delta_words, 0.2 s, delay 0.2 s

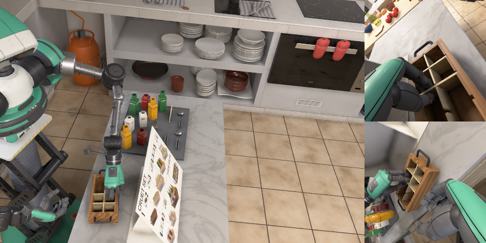R -362 1093 782, 30 7 95, 63 74 -26, 30, tips 15 24 125, 21 70 125, 4 69 125, -12 70 122, -28 72 109. L -193 1181 866, 1 100 -6, -11 6 99, 1, tips 16 -36 125, 25 -52 126, 8 -52 126, -10 -43 56, -22 -42 51. Base. Camera 1232, 6 66 75, 100 -9 0

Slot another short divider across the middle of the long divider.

R right 0 open 1t500500500m500500500r500500500l500499500 L up 1 open 8t500504499i500493499m500493499r500501502l501500500 B500500500
